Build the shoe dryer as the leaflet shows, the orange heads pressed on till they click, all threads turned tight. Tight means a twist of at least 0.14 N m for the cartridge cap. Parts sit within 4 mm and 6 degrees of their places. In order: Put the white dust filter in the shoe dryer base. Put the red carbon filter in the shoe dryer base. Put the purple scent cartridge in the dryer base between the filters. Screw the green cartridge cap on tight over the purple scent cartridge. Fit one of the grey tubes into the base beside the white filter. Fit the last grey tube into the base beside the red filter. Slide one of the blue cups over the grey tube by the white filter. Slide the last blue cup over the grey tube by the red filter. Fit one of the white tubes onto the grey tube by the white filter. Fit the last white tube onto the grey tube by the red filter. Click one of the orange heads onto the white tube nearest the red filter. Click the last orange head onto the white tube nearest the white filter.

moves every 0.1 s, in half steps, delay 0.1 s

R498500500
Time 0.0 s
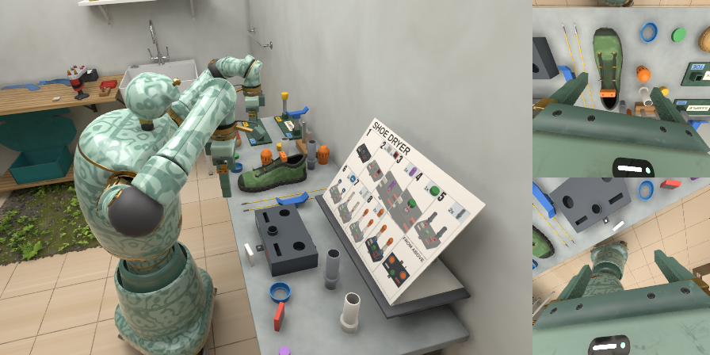C535 R470618421500600500500500400110e436592365 L482634535500600499501501600110e446596595

hold
R500500500 L498500500
Re500496498 Le496492501
hold
Re497492496 L498500500e498492500
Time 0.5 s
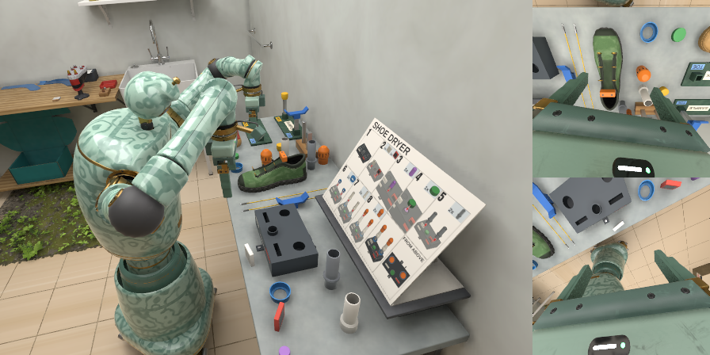C535 R470618421500600500500500400110e436591365 L482634535500600500501500600110e445595595

Re497492496 Le498492500
R500500500e497488496 Le498490500
Re497488496 Le498490500
Re495486495 Le498486500
Re495486495 Le498486500
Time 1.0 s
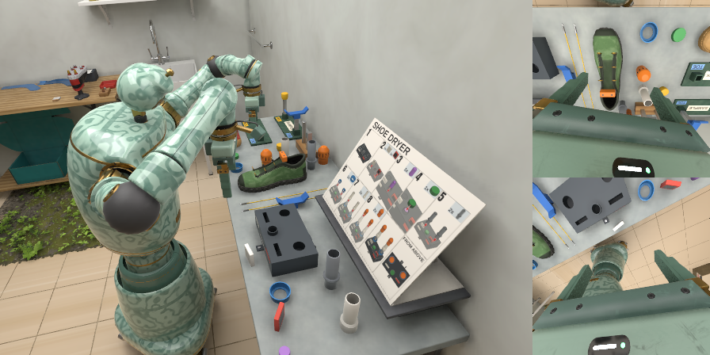C535 R470618421500600500499500400110e435588364 L482635535500600500501500600110e445592596

Re495484495 Le496486501
Re493482495 L498502500e496484501
Re493480495 Le496482501
R498502500e493478495 Le496482501
Re491478496 Le496480499
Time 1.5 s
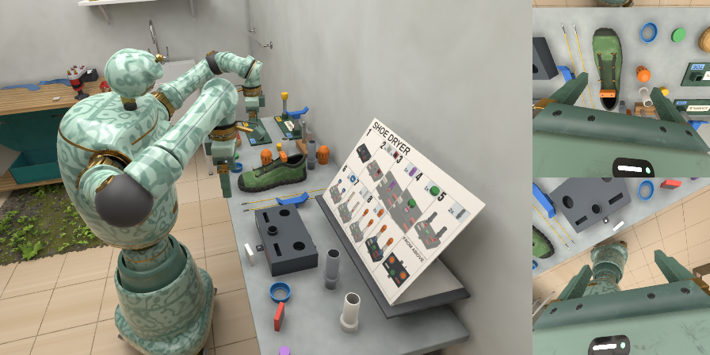C535 R470618421500600500500500400110e434582363 L482635535500600500501500600110e443588596

Re493480497 Le496484499
Re493480497 Le496484499
Re493480497 Le496482499
Re495482497 Le496484499
Re493478497 Le496482499
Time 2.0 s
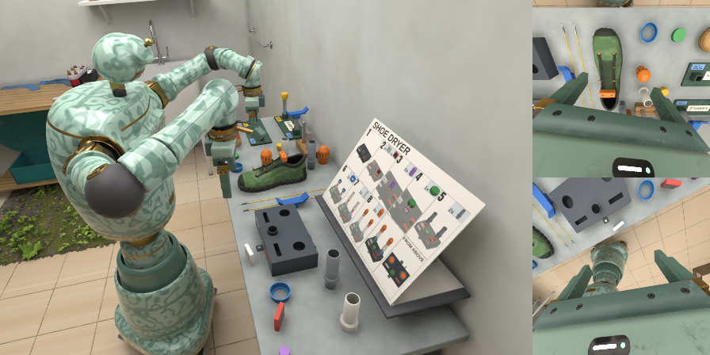C535 R470618421500600500500500400110e432578362 L482635535500600500501500600110e442584596

Re493478497 Le496482499
Re493480497 Le495484497
Re494478499 Le493480497
Re494476499 L498498498e495480497
Re494478499 Le495482497
